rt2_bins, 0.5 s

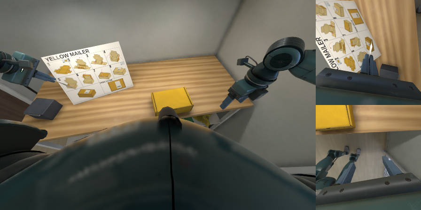R 361 -281 1027, -1 -1 -100, 43 -90 0, 80. L 419 522 1041, 42 -11 -90, -86 26 -43, 0. Base. Head 4 58. Camera 98 5 1385, 54 4 -84, 8 -100 0

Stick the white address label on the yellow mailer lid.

0 128 128 128 128 128 128 70 163 41 143 130 121 116 255 128 128 128 128 128
